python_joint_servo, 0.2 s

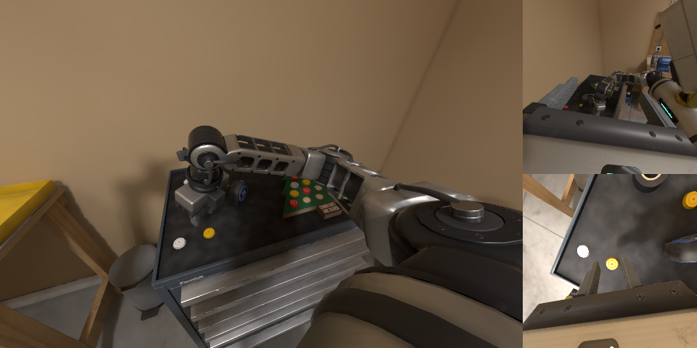R joints 64 45 -59 120 -113 97 47, 433 -154 68, 28 10 -96, 31 -95 -1, 37. L joints 82 38 -21 99 -50 79 -30, 352 99 470, -9 -98 -18, -96 13 -25, 110. Torso joints 470. Base. Head -42 34. Camera 106 -59 402, 61 -55 -56, -67 -74 0
right.servo_j([1.122, 0.789, -1.030, 2.091, -1.971, 1.696, 0.822])
right.gripper.move(0.037)
left.servo_j([1.428, 0.669, -0.371, 1.734, -0.872, 1.375, -0.518])
left.gripper.move(0.110)
torso.move(0.470)
base.move(0.000, 0.000, 0.000)
head.move(-0.736, 0.599)

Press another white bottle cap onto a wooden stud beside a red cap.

right.servo_j([1.143, 0.655, -1.080, 2.010, -2.008, 1.661, 0.719])
